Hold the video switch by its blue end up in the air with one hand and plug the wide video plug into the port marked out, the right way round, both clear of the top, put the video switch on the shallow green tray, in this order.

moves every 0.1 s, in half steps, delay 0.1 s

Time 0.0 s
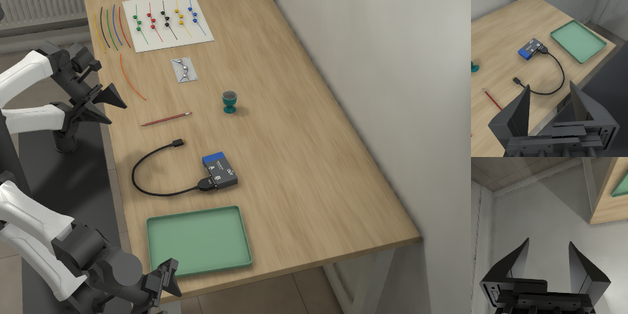C545 R471767404581558493514491599075 L419767559566569471461499408075

hold
R504504514500498500500 L506500501500502502500
R513508537502496500500 L519502505501504504500
R529514565502490498500 L528496512503510508500
R544516585501482496483 L533488520506516513500
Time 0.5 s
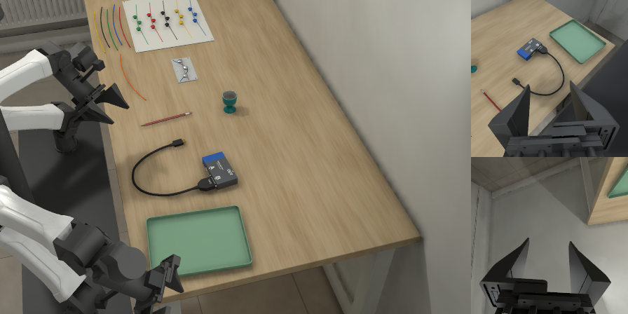C545 R473768409581558496512490599075 L421767559565570470459499409075

R556518595501476496500 L536476525508524517500
R562518598499472496500 L536466529509528519500
R559522601498468498500 L535462533511532519500
R549528604496468501500 L535466531511534519500
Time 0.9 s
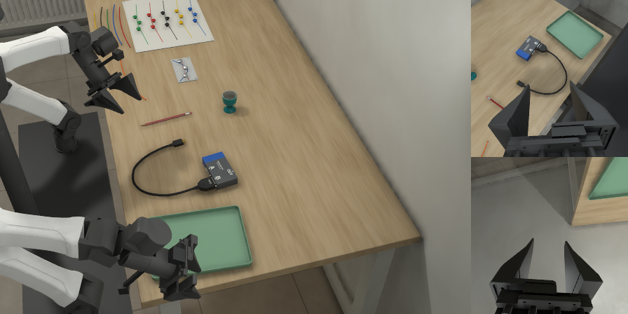C545 R485772431583555512492490599058 L429761566550579464443499418075

R533534606492470503500 L539478531508532517500
R520536612491472505500 L545488532508528513500
R506536616491478505500 L549498530509524509500
R498534615489482506500 L550508523509522507500
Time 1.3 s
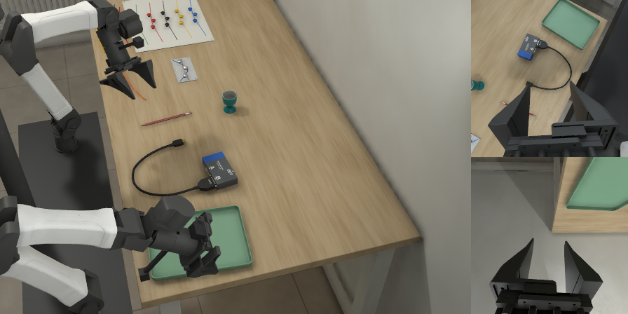C545 R490779453577559523475495597058 L439758573536585462429498430075

R486534613487486508500 L547520516507520505500
R477532608487490510500 L548528509506516501500
R469534607487492510500 L551534507508514499500
R464536604488494512500 L555538504508514497500
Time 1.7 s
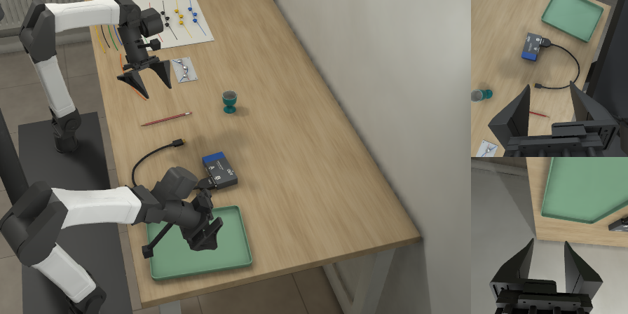C545 R485786475572565524467501594058 L449763575531587462423499436075

R460536605488496512500 L557542500505514495500
R460534605488498512500 L558546498505514493500
R462534606490498514500 L560552494505514493500
R466534606490498514500 L561558491503512495500
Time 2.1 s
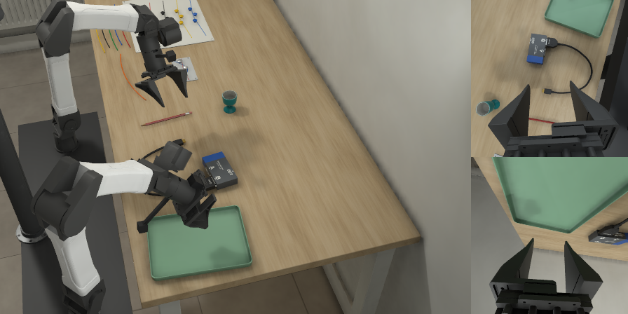C545 R479792493566572521465504594058 L459771575531587462420502441075

R471532607492498513500 L563564487504512497500
R475530607492498513500 L562570481502512498500
R483530607494496513500 L561580473500516500500
R489530609496496513500 L560586469499518504500
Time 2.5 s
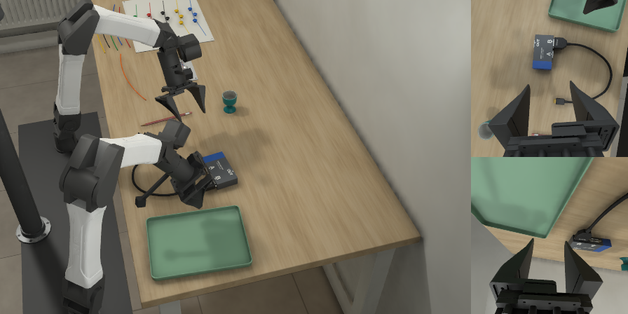C545 R473798518558579519463505593058 L473786572529587460414505449075

R496530598498496512500 L552582470499516504500
R503526576499496510500 L540570472499514504500
R506522554501496506500 L525554476497512505500
R503520538501498504500 L518542483496508503500
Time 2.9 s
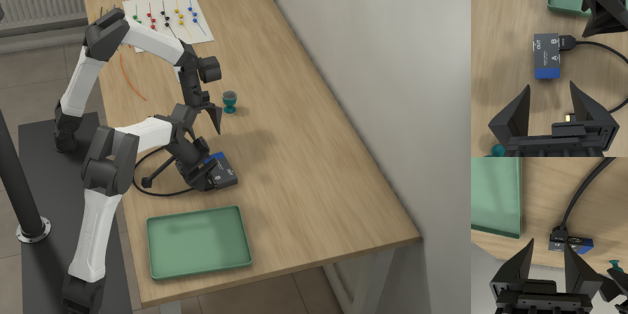C545 R474802533553582521460502592058 L481799567523587456410502457075

R503518522501500504500 L509528489496506503500
hold
L502504498500502500500
L502502498
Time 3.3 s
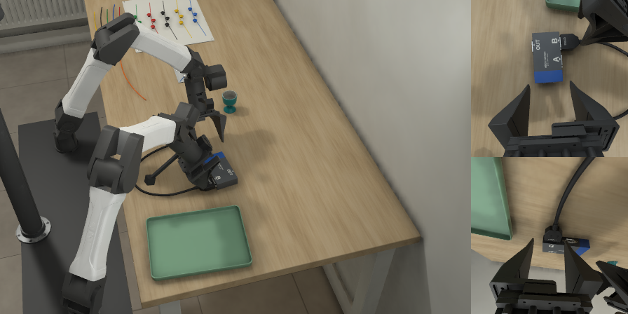C545 R475804537552582522460501592058 L482803566520587455409500459075

hold
R501508504502500498500 L503512492502502498500
R507514509505500495500 L508524483507504493500
R514526510505500493500 L509540475509504495500
R514536512 L507552475506502497500
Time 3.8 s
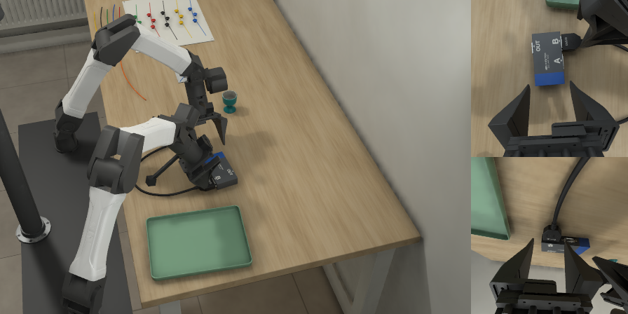C545 R476805538554580524461499592058 L483806563522587457408504461075

R514540510 L507552481
R513538506 L504544487
R513530504 L505534489
R513520504 L503526492
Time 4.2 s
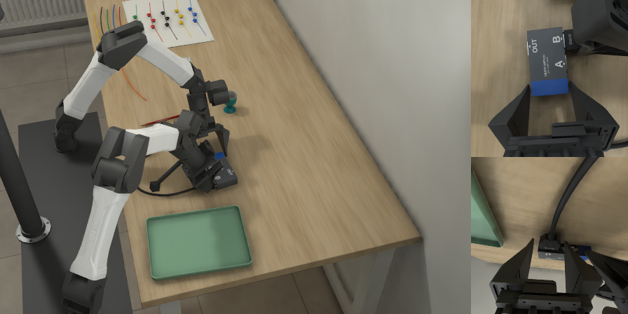C545 R478812539555580524460500592058 L485815560523588458408506461075

R509512505 L501520494
hold
hold
R505502503500500500460 L498506500502500502460
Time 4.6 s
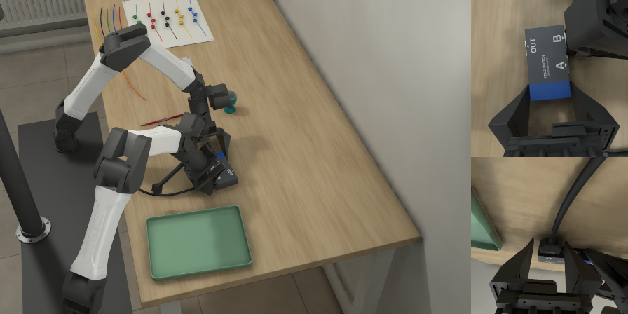C545 R479813540555580524460500592058 L486816559523588458408506461075

R505504503500500500460 L498506498502500502460
R504504501500500500460 L498508498500500502460
R504504499500500500490 L498508498500500502490
R502504500500500500490 L498506498502500502490
R502506498498500500490 L498506498502500502490
R504506497
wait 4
R502482502500500500500 L504474499497502496500
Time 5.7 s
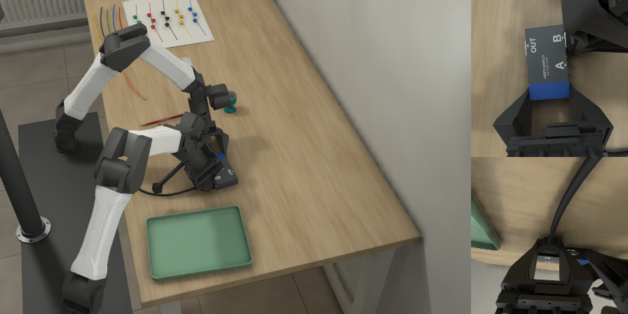C545 R479813540555580524460500592038 L486816559523588458408506461065

R501458510502498498500 L510438503495502491500
R506432525502498488500 L514406516495502478500
R506418544503498477500 L517386534495500466500
R507424551502498471500 L517392538495500462500
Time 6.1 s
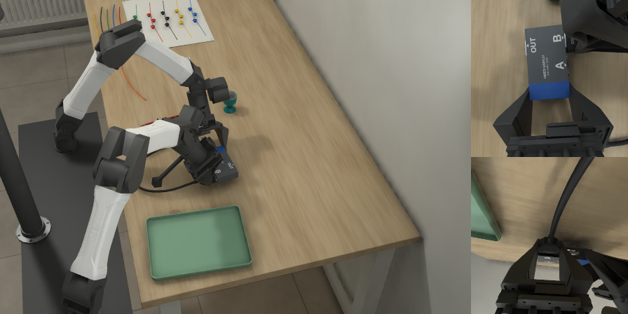C545 R479804544560576525459502591038 L486806564530586459409513460065

R506446546503496475500 L517416532495500466500
R505468538501496482500 L515440522494502473500
R502480530501498490500 L510452515493502479500
R501488522501498494500 L509460507
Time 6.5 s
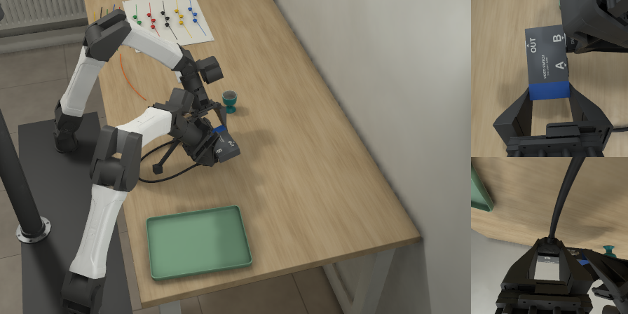C545 R481796551569568526459507591038 L487797571542582460412525459065

R500492514
L511466490494504489500
L511466490
R492502503498496500500 L518460499496500484500
R453536484482486515500 L558432524499490468500
R407574459464472529500 L602396552503476447500
R369602428448456544500 L636354580506464428500
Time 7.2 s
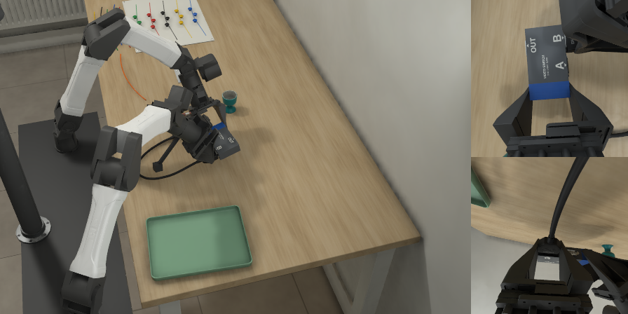C545 R480796552568568527457508590038 L488797572543581461413526458065

R337624402433448556500 L660318601506456414500
R328628399431466556500 L660312605506456414500
R327626401433486556500 L656314605508456414500
R329622403435502552500 L654312604508458414500
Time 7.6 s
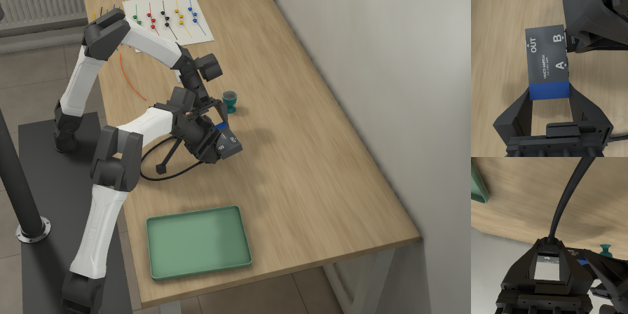C545 R480796552567568530453508588038 L489796573545580462414527456065

R333618404434504550500
R364600420445488542500
R436546450472478530500
R484510472489470520500
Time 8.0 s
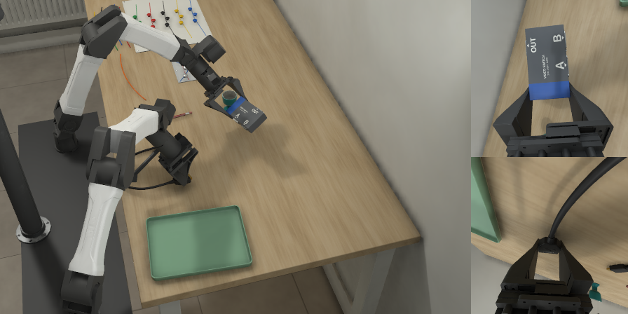C545 R459812540551586509449522583038 L506781585571565474434551445065

R500492488499470510500 L518440499499498482500
R535468517517492490500 L494480475498512500500
R570440551536516471500 L466522448495524523500
R585420561545528461500 L446544433493534533500
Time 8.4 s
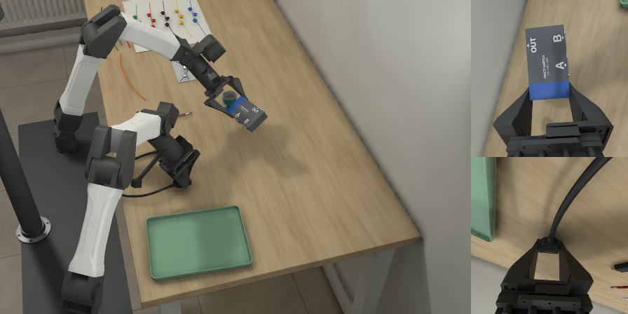C545 R465808544555581520445517582038 L502785581563572470426543449065

R577416546544526466500 L442546435488534532500
R550438527529518478500 L464524459490522518500
R524464513515508490500 L491496479492510503500
hold
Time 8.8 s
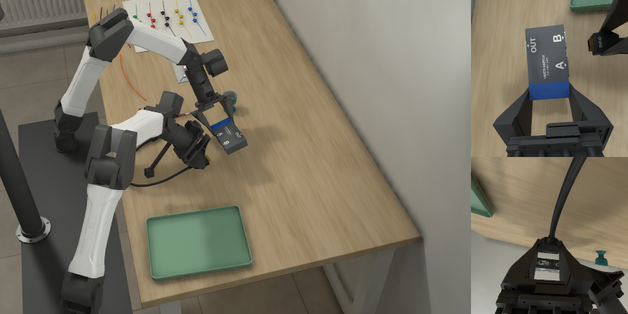C545 R475798549569568526458509590038 L492795573542581459412526459065

hold
R507482495503494495500 L506472501501508492500
R508478487503484492500 L499470510505514495500
R507480481499474490500 L494468515512522496500
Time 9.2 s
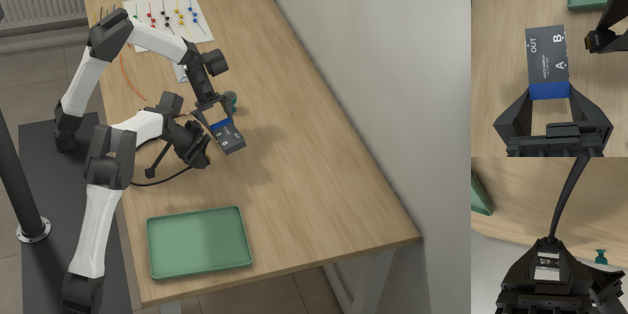C545 R476798548569567528455509589038 L491794574541582460411526462065

R504482485496468486500 L491470523516526498500
R501486490496464484500 L488470532518528499500
R499486496494464485500 L489470534516530500500
R497484506494464485500 L487468536516532498500
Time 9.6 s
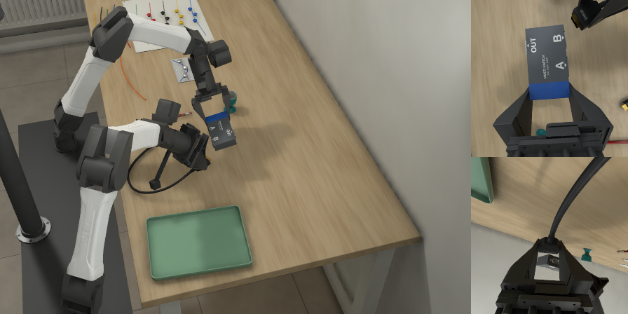C545 R475796545566562542436519574038 L487792581530589466405527485065

R495480519494464483500 L487468538518532496500
R494476529494466483500 L485466540517532494500
R488472542494464483500 L485466540517534494500
R482470555494464483500 L485464540515534494500
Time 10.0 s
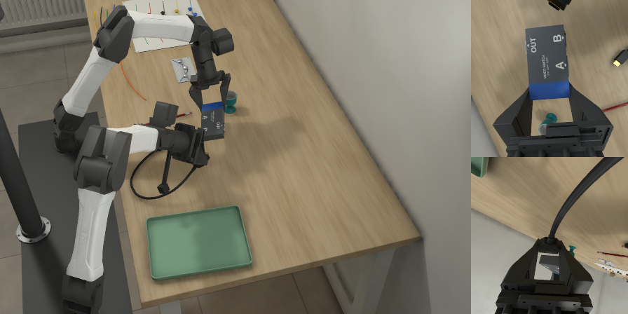C545 R474794550561558554422530555038 L483788590524594474405528511065

R479470564494464483500 L485466536515534494500
R481476565492464483500 L486468530515532494500
R482484561490462483500 L486470526516532496500
R487490552490462483500 L487472520516532496500
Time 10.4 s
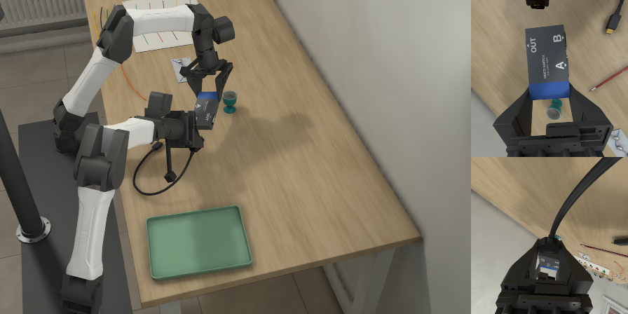C545 R470789562553554565416542533038 L480784597521596482411526537065

R490492542490464483500 L486476514516530498500
R493494537490464483500 L485480510516528498500
R495494535490462483500 L485482506516528500500
R492496529490460485500 L486482498514528500500
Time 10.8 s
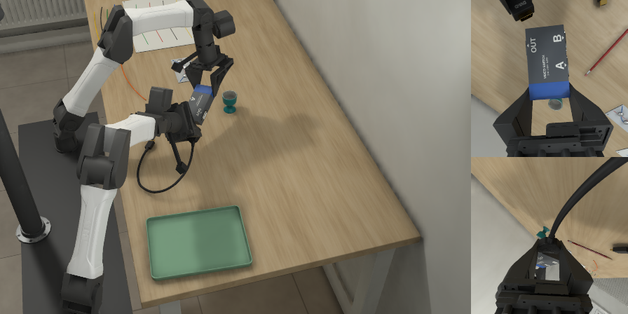C545 R469788568544554572415552512038 L478782601518598490419521554065

R497498521490462485500 L487478494514528500500
R504500514490464485500 L487478492516528500500
R509504509490464485500 L485480492516528500500
R509506507490464485500 L479484491516526502500
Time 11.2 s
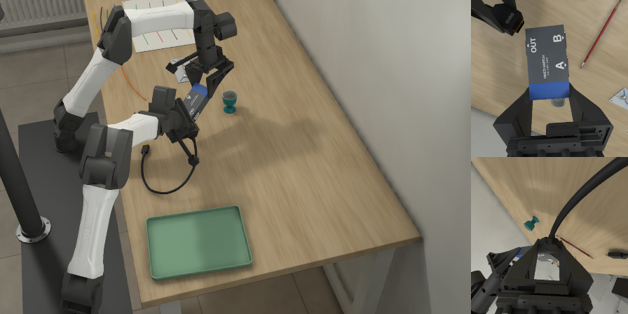C545 R468788572527556578422560484038 L475782601515599499432510573065

R507506505492464485500 L479486491515526504500
R501506506492468489500 L479490493513522504500
R497512505493474491500 L479490497510518503500
R492514503495482493500 L474492502506512501500
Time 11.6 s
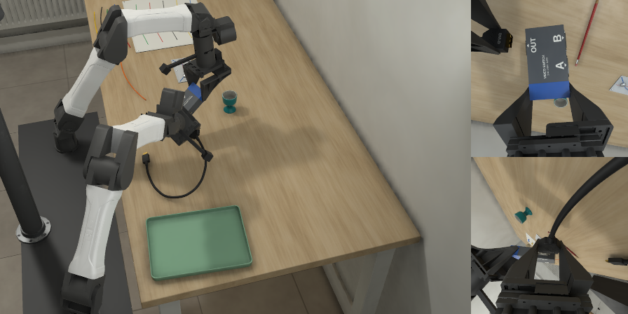C545 R468789573514558580432565465038 L472782600511599507444501583065

R491510505497488494500 L477490505504508499500
R498508502498494498500 L484490500
L492488499502502498500
hold
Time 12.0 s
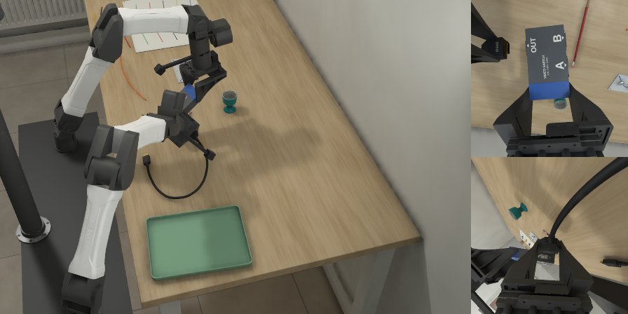C545 R467791573511559580435565460038 L469783601511599508447499585065

hold
R499496508498500500500
R498492512496502501500
R499486518494504503500
R493486523492504503500
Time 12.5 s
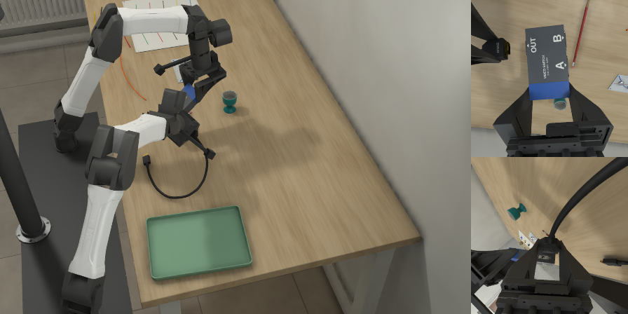C545 R466790574511561579435564460038 L469783601510599507446499584065

R488486528
R484490529498502500500
R485494524
R491496519
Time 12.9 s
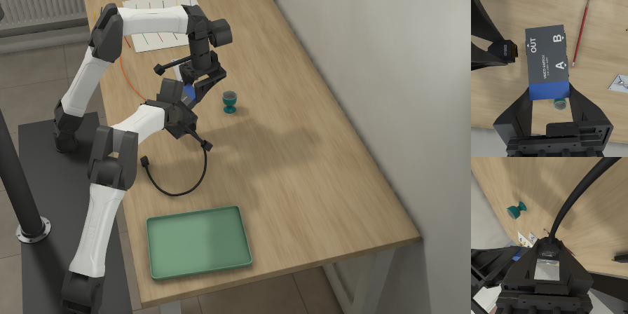C545 R464788579511564576433561459038 L469783601510599507446499584065

R495496511
R499496506
hold
hold
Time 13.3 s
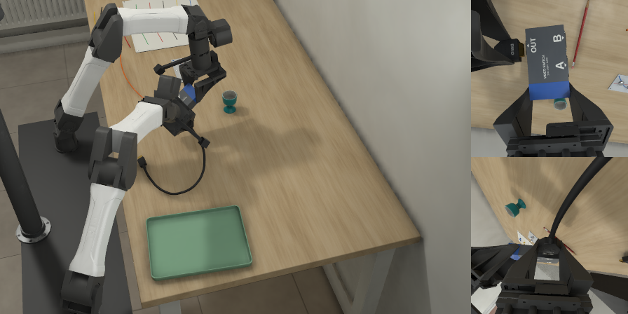C545 R463788581511564576433561459038 L469783601510599507446499584065

R497496505504500499500
R495496505
R494502503502500500500
R495502505
R497496508
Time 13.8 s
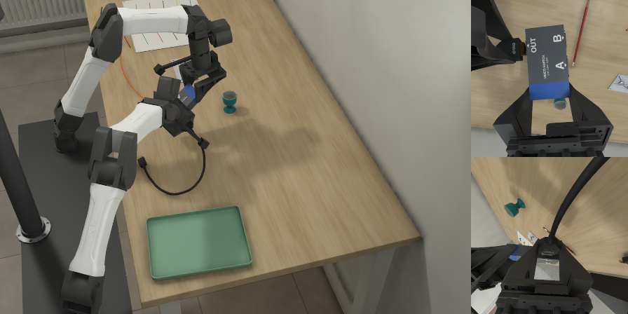C545 R462789581511564576432561459038 L469783601510599507446499584065

R499490510
R500490512504500497500
R496494513 L498486500
R488494516504498501500 L503484495499500496500
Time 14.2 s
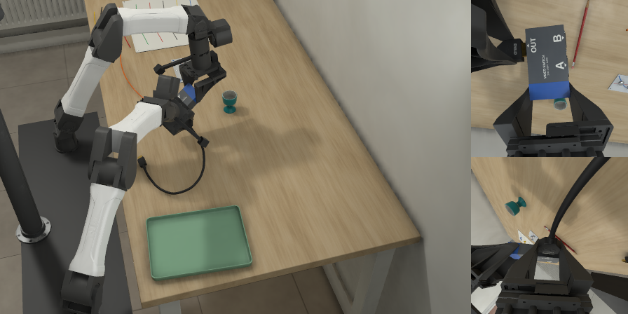C545 R462788582512563577433562459038 L469783601510599507447499585065

R479488521508494503500 L507484491495498493500
R471480526512490502500 L514484484493498491500
R466478531512488502500 L517484477488496490500
R464478531512488502500 L517484475
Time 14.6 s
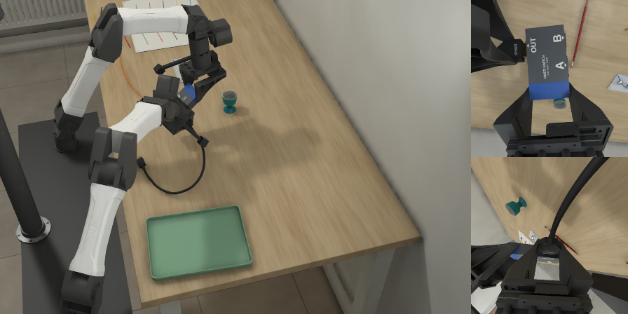C545 R461788583511562577433562460038 L469783600511599507446499584065

R464476531
L517484475
hold
L517484475
R469482525510490503500 L513484480491498491500
R472486518508492503500 L510486484493498493500
R472488516508492501500 L510486482
R468490515
hold
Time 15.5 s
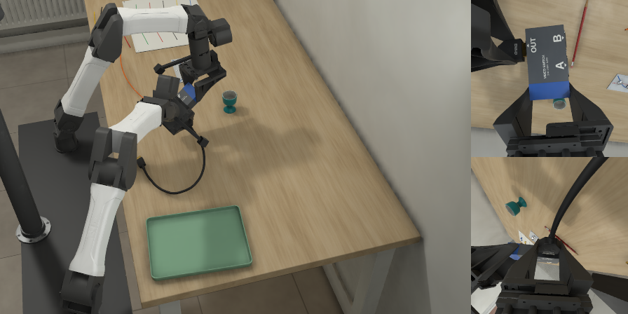C545 R461788583512562577433562460038 L469783601511599508446499584065

R470482514 L510486482
R469476521510490503500 L513484478491498491500
R465472527513488504500 L516484473488496490500
R466468529 L516484473
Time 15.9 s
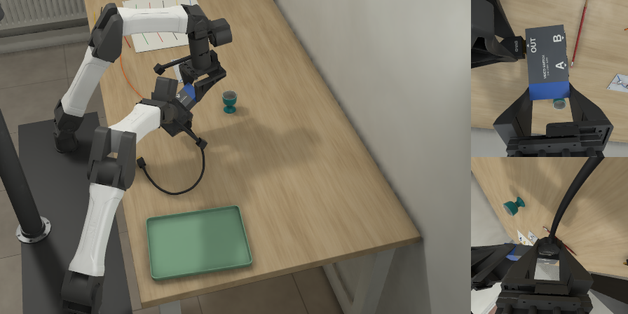C545 R460789583511562577433562460038 L469783601511599508447499585065

R468468531
hold
hold
R470464532
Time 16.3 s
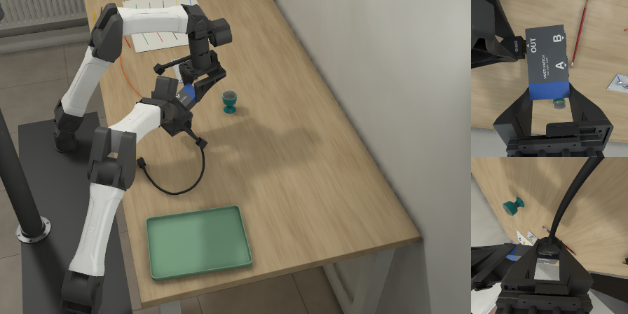C545 R460789582511563577433561459038 L469783600510599507446499584065

R472462532516490502500 L517484475
R474462534
R476462534 L517486475
R476458534
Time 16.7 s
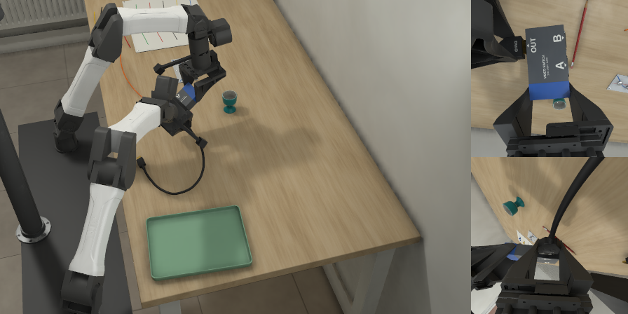C545 R461789582511563577433561459038 L469783601511599507446500584065

R479456535518492501500 L514486474
R479456535
R479454535 L512488474489496491500
R479454535 L512490474
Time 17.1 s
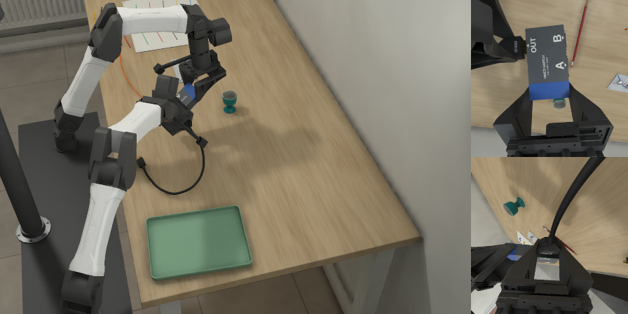C545 R461788582511564576432561459038 L469783601511599507446500584065

R481454535518492499500
hold
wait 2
R481454535
R483452535520492499500 L511490474489498493500
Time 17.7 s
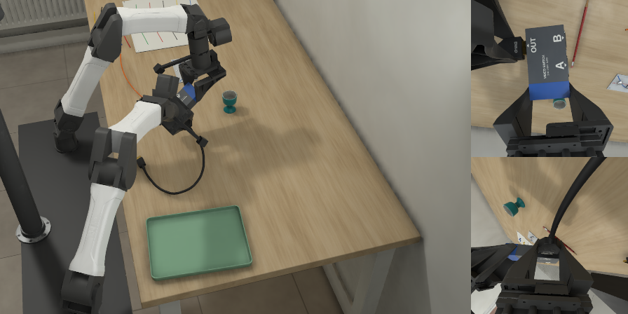C545 R461788582511564576432561459038 L469783600511599507446500584065

R483450535
R483452535
R483452535 L511490476
R485448534520494499500
R487446534
R487446534 L509490475489498495500
hold
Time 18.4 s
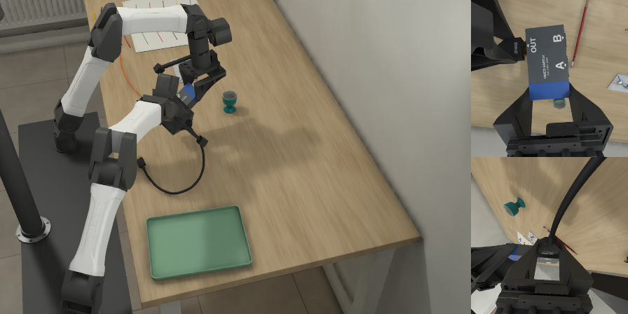C545 R461787583511564576432561459038 L469783600511599507446500584065

hold
hold
R473456536520490499500 L516488471487496492500
R459462538520486499500 L523484464484496488500
R447464542522482501500 L529482460482496484500
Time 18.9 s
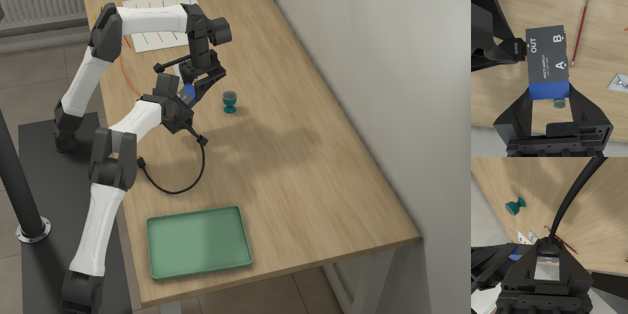C545 R461787583511563577432561459038 L469782600512599507446500584065

R438464545523480503500 L532482453479496483500
R432462548521478503500 L535482449477496483500
R430458548521476503500 L535482447475494481500
R428456549 L537480446
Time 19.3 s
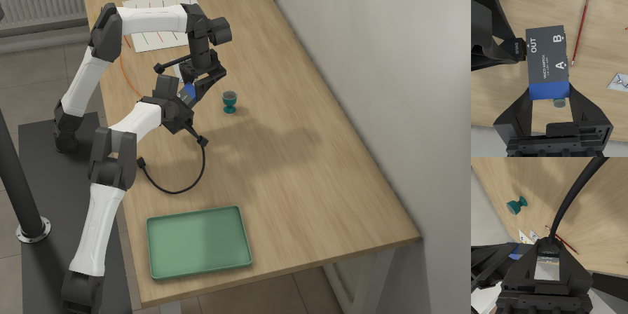C545 R461787584511562578433563460038 L469782600512599507446500584065

hold
L537480444
hold
R420452552525474505500 L540480438473494480500
R377430574535460505500 L557470405459492469500
R326402597549442507500 L576460366444488457500
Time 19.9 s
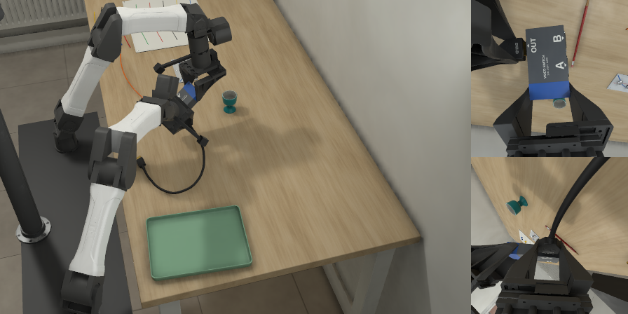C545 R461787584511561579434563460038 L469782600512599507446501584065

R278372614560426510500 L596448333424486450500
R235344628571410514500 L610436307410486446500
R229338629571406514500 L614432302408488446500
R231334627569406515500 L614432306408490448500
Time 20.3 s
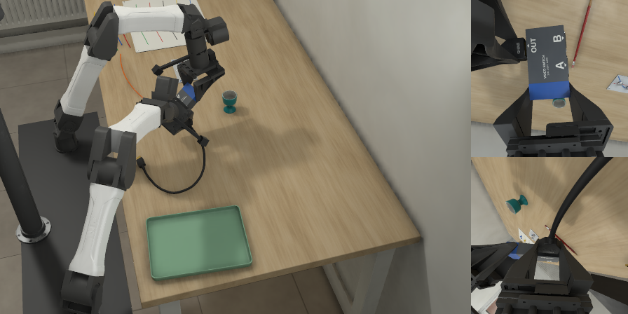C545 R459787585509560580437565459038 L469782599516598506444505583065

R233330625576416522500 L614428308
R233330625583426529500
R237332624579424527500 L618426308
R254340617568420521500 L613430316416490449500
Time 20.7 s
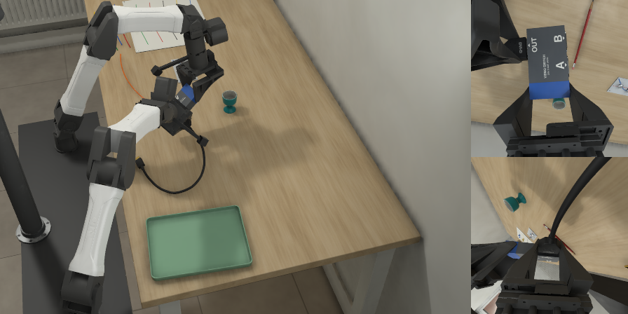C545 R458787585510558581436566460038 L469783598516599505444505583065

R327384589546442512500 L584450367440494462500
R408436551523470505500 L548470427470498476500
R482484501500496498500 L508482485497504494500
R537516458481516493500 L474488532518508510500
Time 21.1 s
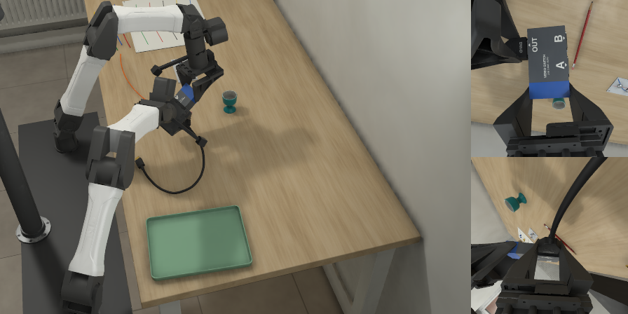C545 R459788583512561579436565459038 L468783599514599506444502583065

R543518460481516495500 L473486538518506510500
R535510473488510498500 L488486528512504502500
R521506489496502499500 L500486516508502497500
R510500499500498498500 L505488505503500495500
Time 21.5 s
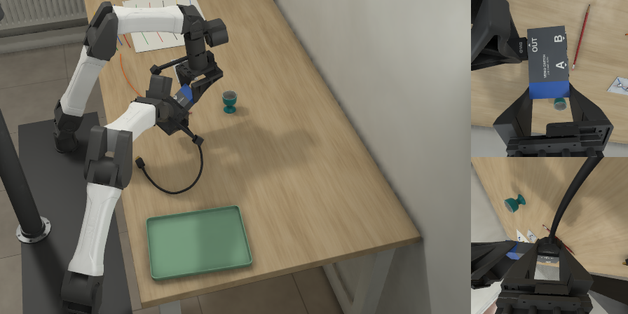C545 R460788582515563576436564459038 L466782600512599508446500584065

R508500501 L507488505
R510502501500500500500
hold
L503488510503500495500
hold
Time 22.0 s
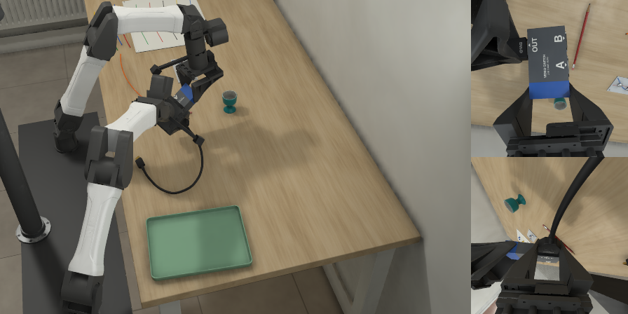C545 R460788582514563576436564458038 L467782599512599507445501584065

R506502499500500498500
hold
hold
R506504499500500498522
R506502499
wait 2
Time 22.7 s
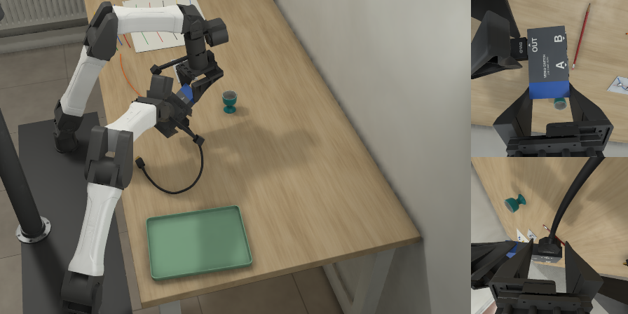C545 R460787582514563576436565459060 L467782599512599507445501584065

R503500495 L505488505
R499488482498502500500 L511486509505504495500
R494472460496506503500 L519480518509506493500
R485450434495510505500 L530476524513510490500
R475438411493512507500 L538472525516514488500
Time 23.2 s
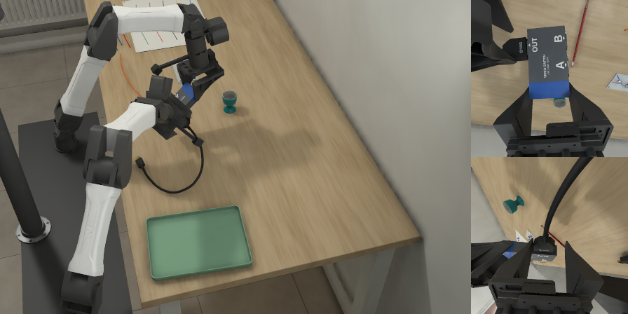C545 R459785577515565575434563459060 L469781601514598510448499585065

R467440396493512507500 L544470514516516486500
R465450392491512507500 L544470494516518488500
R471466391489510508500 L544472466517524490500
R479474392489510508500 L543474447519530491500
